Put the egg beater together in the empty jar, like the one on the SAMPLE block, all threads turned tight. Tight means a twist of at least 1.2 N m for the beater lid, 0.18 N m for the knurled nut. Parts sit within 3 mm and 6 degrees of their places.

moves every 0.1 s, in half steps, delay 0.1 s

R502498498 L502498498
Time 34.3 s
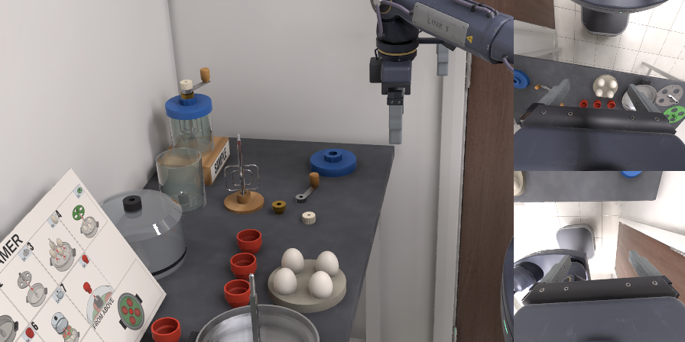C528 R582658655500600500519500598110e650610618 L548658585500600500482500402110e597611524

R502494498 L502494498
R502482498e500484500 L502484498e500484500
R502468498e500466498 L504468497e500466500
R502454498e500456500 L504454497e500456500
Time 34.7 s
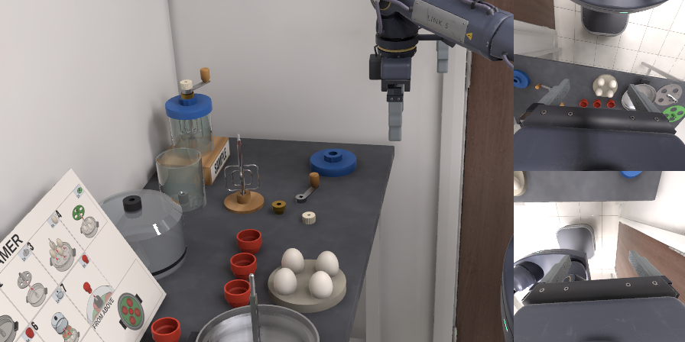C528 R582655655500600500519500598110e650609618 L548656585500600500482500402110e597610525

R504446497e500458502 L502446498e500458502
R504448497e500458502 L502448500e498458502
R502454500e500458500 L502454500e500458500
R502460500e500458500 L502460498e500458498
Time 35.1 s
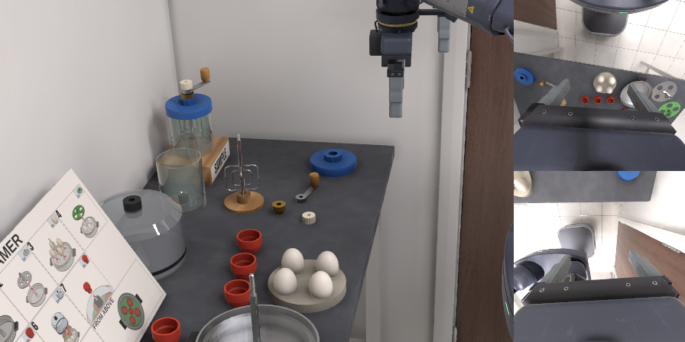C528 R582645655500600500519500598110e650600619 L549645585500600500481500402110e597601525

R502458498e500458500 L502458498e500458500
R502454498e500456500 L502454498e500456500
R502454498e500456500 L502456498e500456500
R502464498e502458498 L502466498e502458498
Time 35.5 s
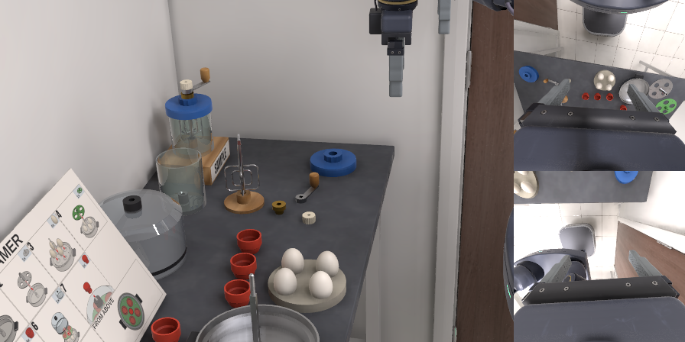C528 R582635656500600500519500598110e650590619 L548636585500600500482500402110e597592525

R502478498e502466498 L502478498e502464498
hold
hold
hold
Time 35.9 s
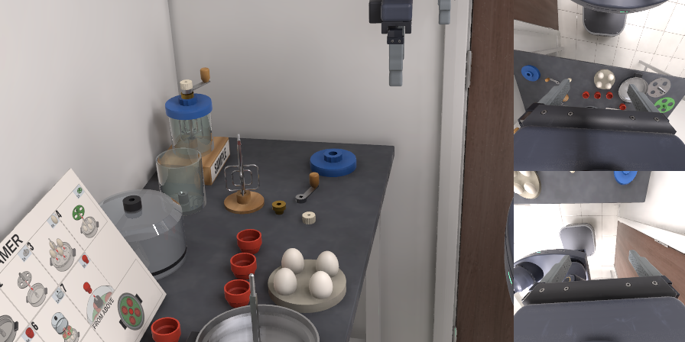C528 R582632655500600500519500598110e650584618 L548632585500600500482500402110e597585525

hold
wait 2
R498502500500500502500
R489510508497502505500e499502516
R478518514495502507500e496504533
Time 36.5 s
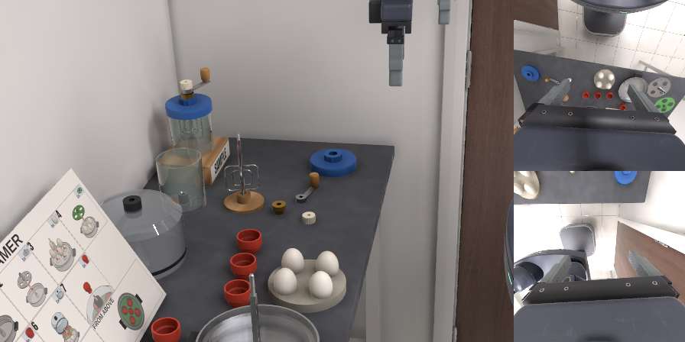C528 R582632656500600500519500598110e650584618 L548632585500600500482500402110e597585525

R469526520494502509500e492504544
R458538525494504509500e486506554
R446550525492504510500e477508560
R435560521492504510500e465510562
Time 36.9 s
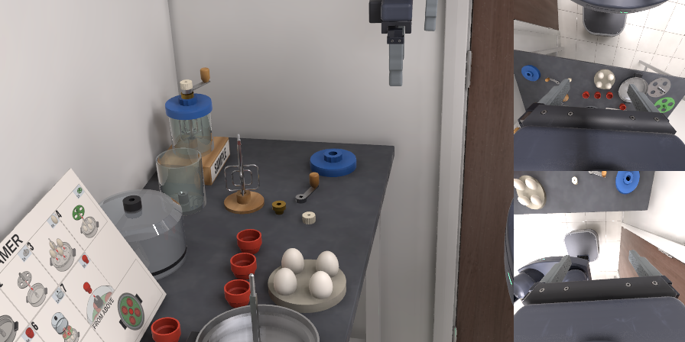C528 R575638660494600495521506598110e648585628 L548632585500600500482500402110e597585525

R425568515491504508500e455512562
R418578506493504507500e442514560
R414586498495504505500e430514550
R416592488498504502500e422514538
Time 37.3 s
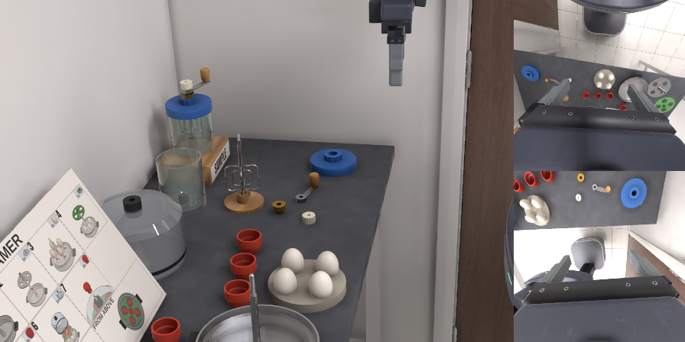C528 R559653664488599489523513596110e639587641 L548632585500600500482500402110e597585525

R416592478502504500500e415514523
R423590472506502501500e414514509
R430582467510500500500e418514496
R441574467512500500500e422514485
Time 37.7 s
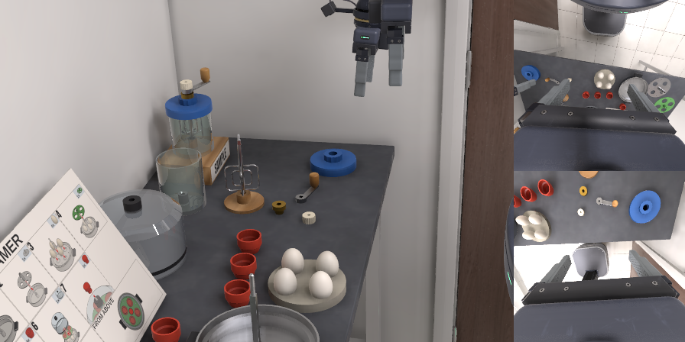C528 R543671661489599489525514596110e620591647 L548632585500600500482500402110e597585524

R449566467512498500500e428512477 L504498497
R460554471513498502500e440508475
R469542476511498502500e452506475
R478530482509498502500e465506476
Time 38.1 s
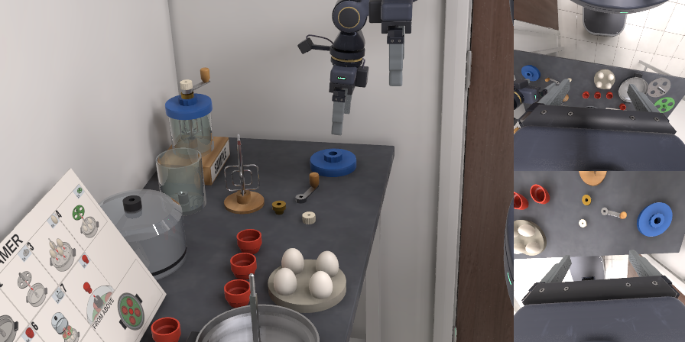C528 R530688654489599498524504597110e605593642 L548632585500600500482500402110e597585524

R487518488506498501500e476506482
R495506493
hold
hold
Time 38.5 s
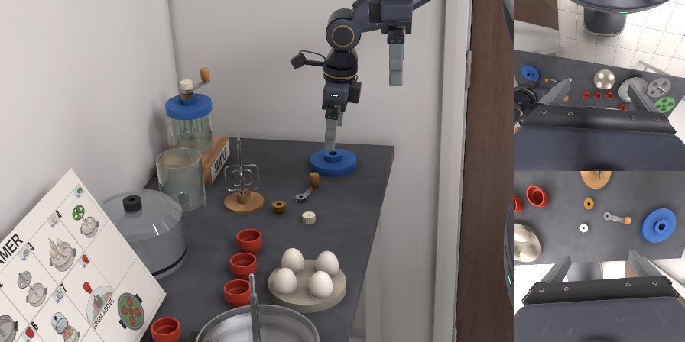C528 R526693651489599503523500597110e600594639 L548632585500600500482500402110e597585524

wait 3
R504498497
hold
hold
R502496498
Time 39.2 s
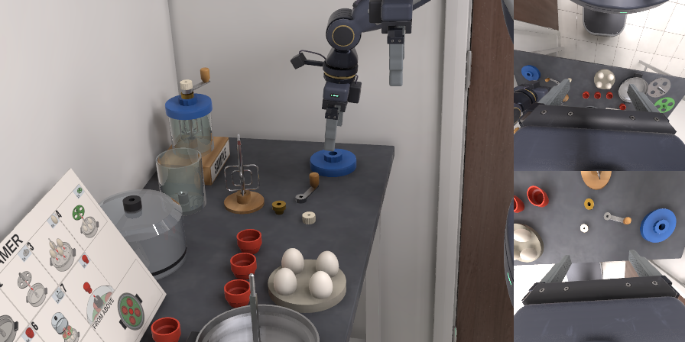C528 R526692651489599502523500597110e600594639 L548632585500600500482500402110e597585524

hold
R502498498500500502460
R502498498500500502460
R502498498500500500460
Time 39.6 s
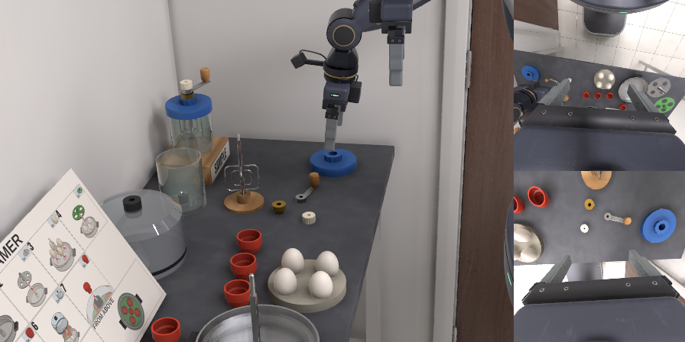C528 R526692651488599503523500597110e600594639 L548632585500600500482500402110e597585524

hold
R502498498502500500460
R502498498502500502460
R502498498500500502468
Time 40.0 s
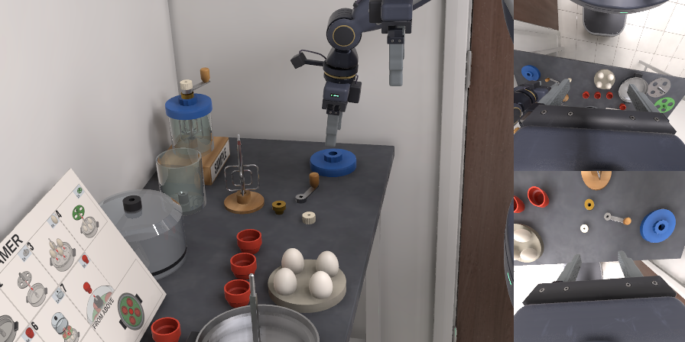C528 R526692651488599503523500597070e600594638 L548632585500600500482500402110e597585524

hold
hold
hold
B502498502
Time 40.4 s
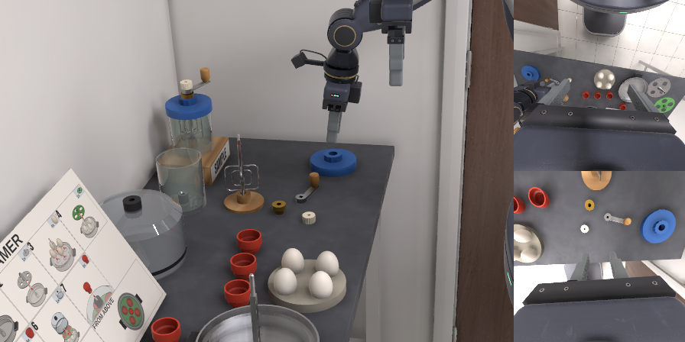C528 R526692651488599503523500597038e600594638 L548632585500600500482500402110e597585524

B508491507
B518481515
B528472523
B536465529
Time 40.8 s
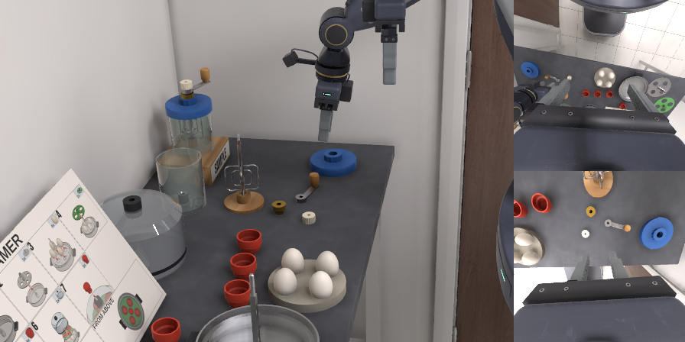C528 R520692653487599503520500598038e596594642 L544632588500600500485500401110e595585528

B540460532
B542458534
B542458534
B540461532
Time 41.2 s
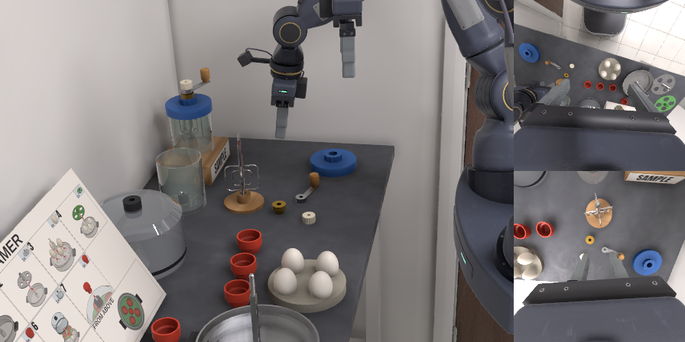C528 R497692661487599501510500599038e575594656 L527632599500600500494500400110e584585543

B533468527
B525475521
B514485512
hold
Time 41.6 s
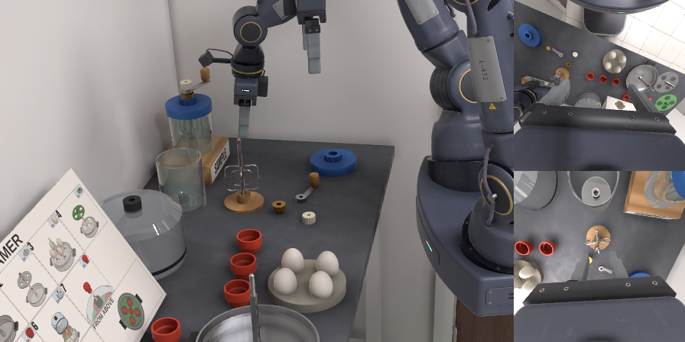C528 R479692665487599500503500600038e555594667 L514632605500600500502500400110e575585555

hold
hold
hold
hold
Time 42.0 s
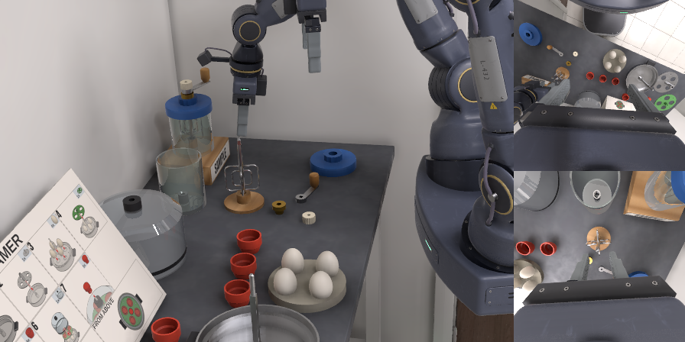C528 R479692665487599500503500600038e554594668 L514632605500600500502500400110e574585556

hold
hold
R503502493
R500510490500500498500
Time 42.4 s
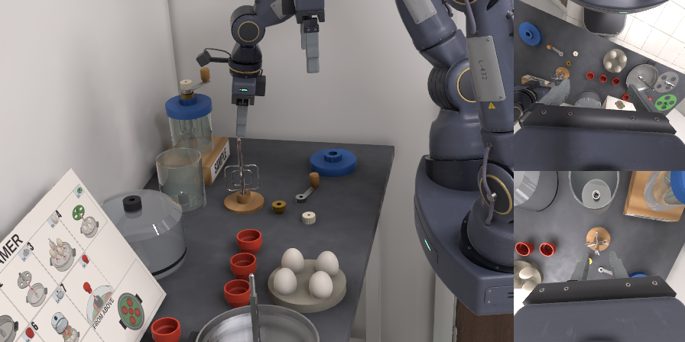C528 R478692666487599500503500600038e553594668 L514632606500600500502500400110e573585556

R498526490
R497540496
R496548499
R496548499
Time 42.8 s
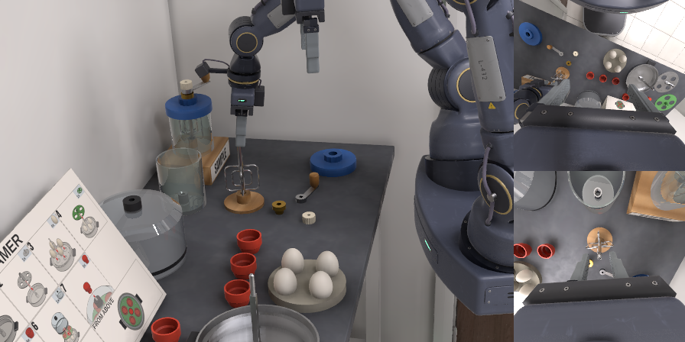C528 R478699664488599500503500600038e550596668 L514632606500600500502500400110e573585556

R498538498
R500524498
R502510498
R502502500
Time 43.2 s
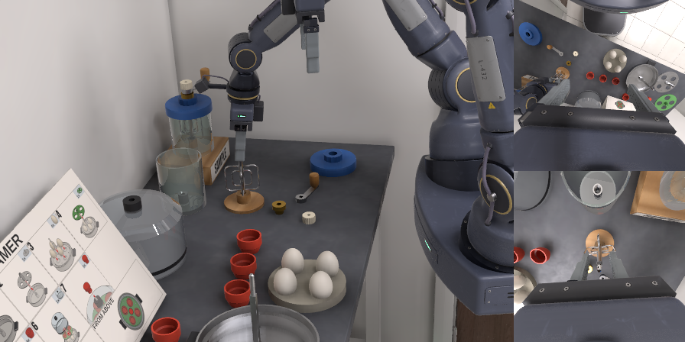C528 R477707664488599500503500600038e545599667 L514632606500600500502500400110e573585556

R502498500
R502498500500500502462
R502498498
hold
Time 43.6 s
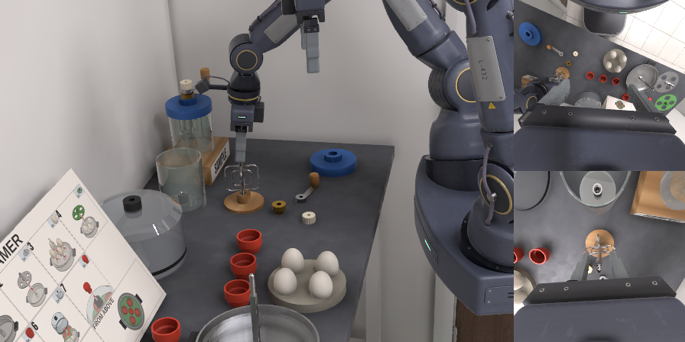C528 R477707664488599500503500600038e545599667 L514632606500600500502500400110e573585556

hold
hold
hold
hold
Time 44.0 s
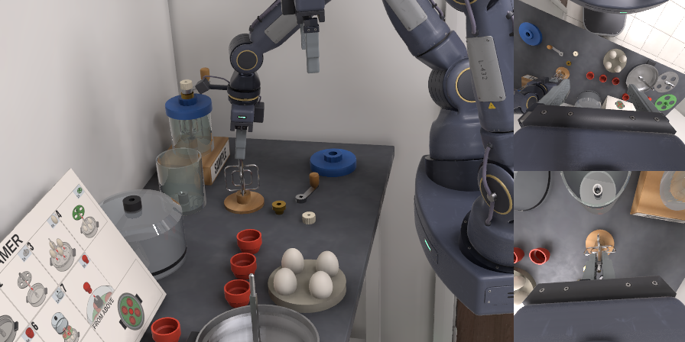C528 R477707664488599500503500600009e545599667 L514632606500600500502500400110e573585556

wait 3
R502486500
R502472500
R502454498
R502444498
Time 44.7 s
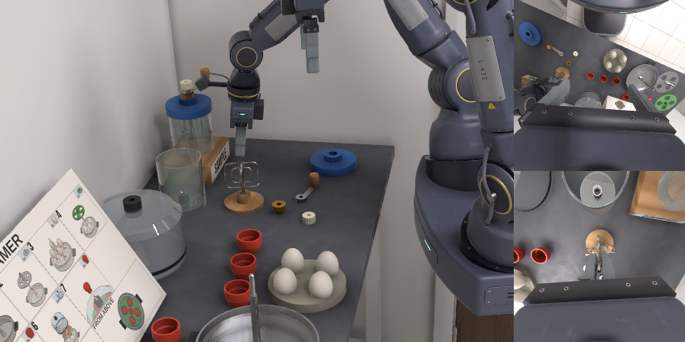C528 R477704664488599500503500600009e546598667 L513632606500600500502500400110e573585556

R502450498
R502466500
R502482500
hold
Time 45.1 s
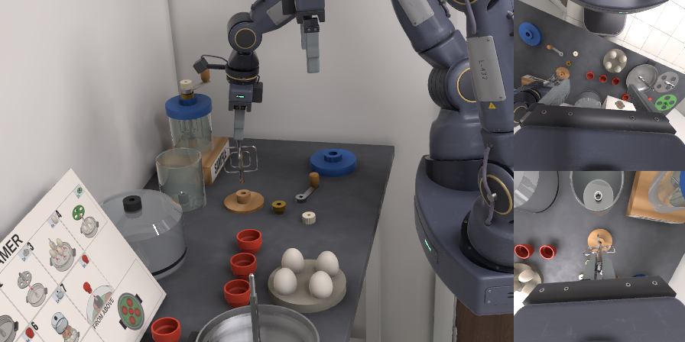C528 R477695664488599500503500600009e551595668 L514632606500600500502500400110e573585556

hold
R502498498
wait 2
R502534500
R502560500
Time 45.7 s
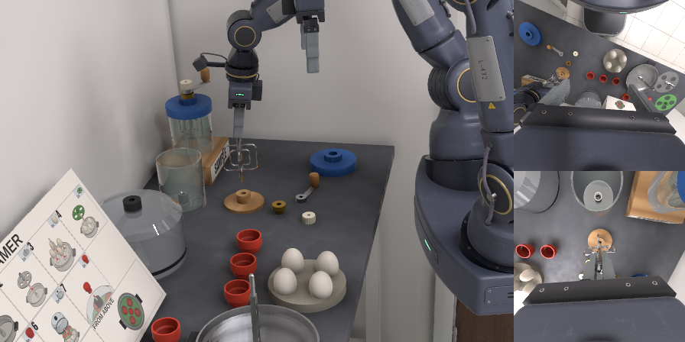C528 R477694664488599500503500600009e551595668 L514632606500600500502500400110e573585556

R498516498
R492448500500496500500
R482406500500488500500
R469400500500478500500
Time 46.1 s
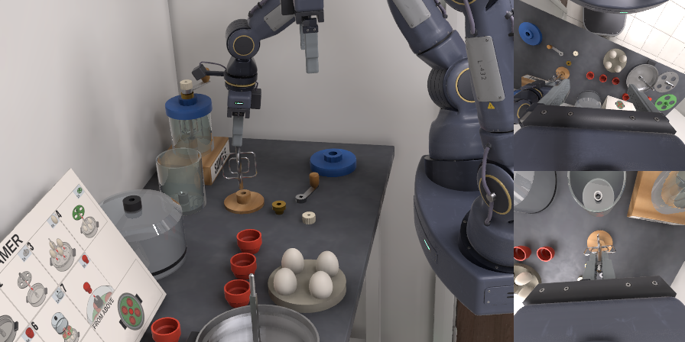C528 R475697664488599500502500600009e549596668 L513632606500600500502500400110e573585556

R451408499500468500500
R435420502500462500500
R420444506502452500500
R409464506500446500500
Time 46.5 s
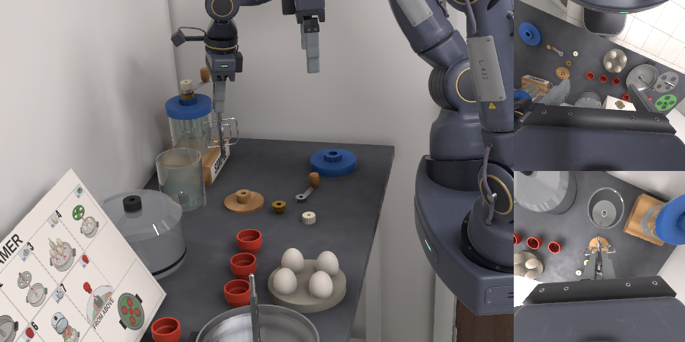C528 R465677665489599497480500598009e548597668 L514632606500600500502500400110e573585556

R409484506500446502500
R418496506500450502500
R447506502500468502500
R478512500500486502500
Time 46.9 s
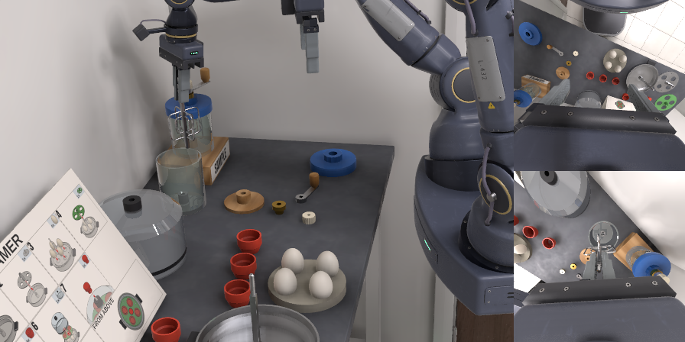C528 R446673666491599493444500583009e530612668 L513632606500600500502500400110e573585556

R496506499
hold
hold
hold
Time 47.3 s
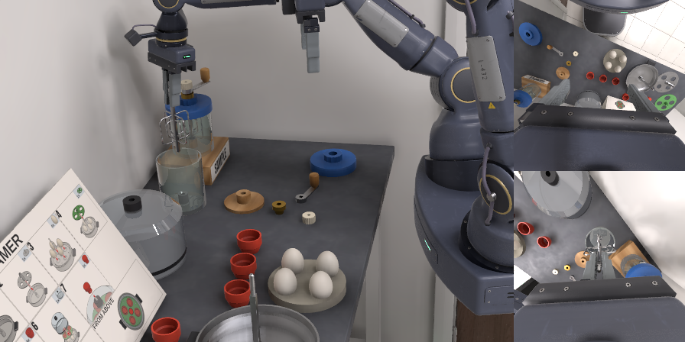C528 R443675667491599493439500579009e527615667 L514632606500600500502500400110e574585556

R502510498498500502500
R502528500
R502550500
R502568500
